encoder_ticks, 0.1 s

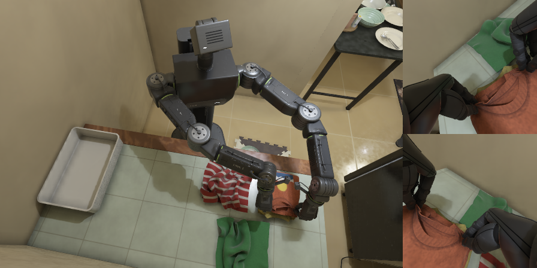R joints 89 -20 -91 36 62 -71 86, 623 179 935, -4 26 -96, 94 -32 -13, 0, tips 13 35 104, 18 45 106, 4 42 106, -11 38 102, -24 40 92. L joints 90 39 -91 54 96 -65 -2, 666 296 936, -22 -1 -97, -93 30 21, 0, tips 12 -33 105, 18 -43 106, 4 -42 106, -11 -39 103, -23 -40 92. Torso joints 671. Base. Camera 738 -148 1909, -45 10 -89, 17 98 2
3056,1815,1016,2460,2752,1238,3025,0,13,35,104,18,45,106,4,42,106,-11,38,102,-24,40,92,3077,2495,1013,2665,3136,1310,2021,0,12,-33,105,18,-43,106,4,-42,106,-11,-39,103,-23,-40,92,671,0,0,2048

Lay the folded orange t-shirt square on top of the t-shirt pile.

3054,1820,1027,2448,2760,1244,3016,0,17,63,90,16,26,98,4,34,101,-11,38,103,-23,41,92,3075,2482,1016,2648,3136,1313,2011,0,16,-64,88,15,-23,96,4,-33,101,-11,-39,103,-23,-40,92,671,0,0,2048
